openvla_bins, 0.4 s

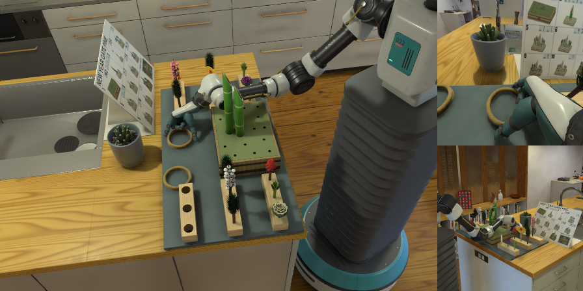R -140 -34 1432, -9 95 30, -96 -16 22, 72, tips 15 -13 123, 15 106 124, 6 44 74, -10 41 66, -21 40 60. Base. Camera 1054, -6 -67 -74

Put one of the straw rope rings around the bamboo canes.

128 128 129 128 128 128 126 128 137 129 128 119 130 128 128 128 128 128 128 128 128 128 128 128 128
